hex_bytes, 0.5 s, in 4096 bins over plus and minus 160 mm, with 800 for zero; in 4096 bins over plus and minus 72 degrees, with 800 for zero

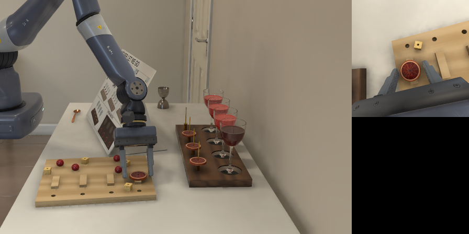R -87 492 1031, 12 87 -48, -97 0 -23, 58. Base. Camera 1348, 1 31 95, 100 -3 0

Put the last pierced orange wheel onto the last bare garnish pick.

7F180780D808808806A70800800800
